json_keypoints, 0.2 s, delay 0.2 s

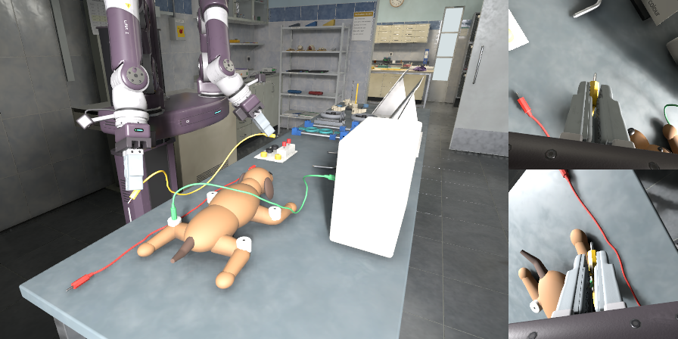R 270 -432 986, 24 -33 -91, -86 37 -36, 11. L 379 -2 1017, 49 36 -79, 73 -67 15, 10. Base. Camera 773 -854 1257, -43 83 -36, 89 46 0
{"right": {"points": [241.4, -392.0, 1095.6, 282.8, -437.5, 991.5, 256.6, -426.2, 980.6]}, "left": {"points": [320.0, -45.2, 1112.3, 390.3, -12.1, 1019.6, 368.2, 8.0, 1015.0]}, "base": [0.0, 0.0, 0.000]}

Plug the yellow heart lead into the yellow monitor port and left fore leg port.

{"right": {"points": [255.6, -354.1, 1117.0, 307.1, -366.2, 1008.9, 290.6, -357.4, 1001.9]}, "left": {"points": [389.2, -81.4, 1119.8, 471.1, -65.5, 1033.0, 460.9, -48.8, 1028.7]}, "base": [-0.1, 0.0, 0.000]}
